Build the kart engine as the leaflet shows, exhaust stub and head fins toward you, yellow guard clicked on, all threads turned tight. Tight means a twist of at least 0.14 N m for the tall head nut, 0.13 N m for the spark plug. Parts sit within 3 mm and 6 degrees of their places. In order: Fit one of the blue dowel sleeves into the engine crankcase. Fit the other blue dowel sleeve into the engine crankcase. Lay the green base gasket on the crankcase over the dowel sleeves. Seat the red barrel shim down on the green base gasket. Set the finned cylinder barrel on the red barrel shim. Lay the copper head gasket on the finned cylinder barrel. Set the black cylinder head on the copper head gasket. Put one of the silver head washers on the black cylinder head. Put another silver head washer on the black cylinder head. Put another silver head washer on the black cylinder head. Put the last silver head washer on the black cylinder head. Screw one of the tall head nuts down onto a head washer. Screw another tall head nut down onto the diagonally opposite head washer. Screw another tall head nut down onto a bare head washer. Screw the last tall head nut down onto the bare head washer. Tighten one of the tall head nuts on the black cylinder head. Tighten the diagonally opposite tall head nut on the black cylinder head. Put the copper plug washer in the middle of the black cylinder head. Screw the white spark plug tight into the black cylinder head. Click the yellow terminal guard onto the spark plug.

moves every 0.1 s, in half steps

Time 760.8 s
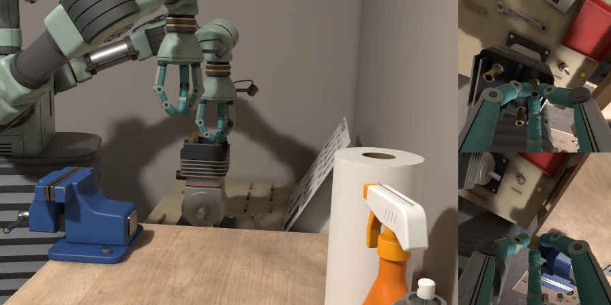C512 R476536529500600500489500401016t500484647i514509647m486508646e450490465 L494561582500600500574500433007t500512644i510495643m491494643e454501641

hold
L498502502500504500500
L498502502500510500500
L497502503500520500500
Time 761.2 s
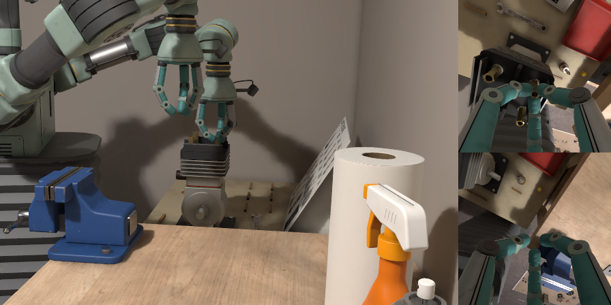C512 R476536529500600500489500401016t500484647i514509647m486508646e450490465 L494561582500600500572500431007t500512644i510494643m491494643e454501640

L497502503500532502500
L497502503500542502500
L498502502500550502500
L497502503500554500500
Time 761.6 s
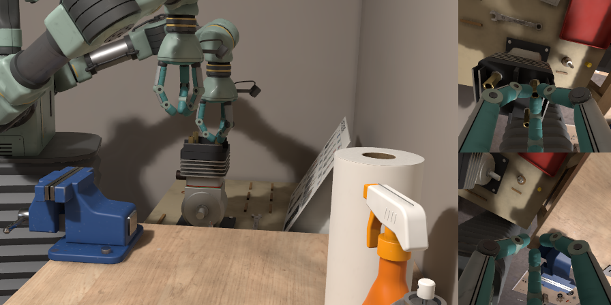C512 R476536529500600500489500401016t500484647i514509647m486508646e450490465 L494561582500600501556501417007t500512644i508493643m489496643e454500640

L496502501500554500500
L496502501500556500500
L496502501500546500500i476518479m530512477
L494502501500532502500
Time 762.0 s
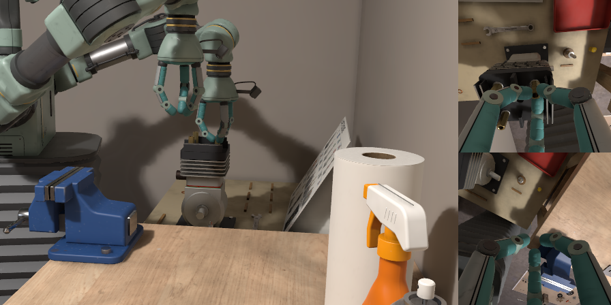C512 R476536529500600500489500401016t500484647i514509647m486508646e450490465 L495561582500600500532500405007t500512644i506492643m488498643e454500640

Li479519480m531510477
hold
Li479520480m532510477
hold
